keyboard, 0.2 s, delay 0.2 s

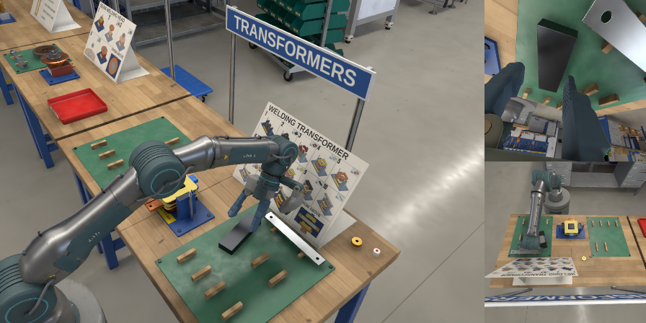R 65 878 765, -29 86 -41, 81 0 -59, 66. Base. Camera 929, 3 63 77, 100 -4 0

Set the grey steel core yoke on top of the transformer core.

> a6 f13 s6
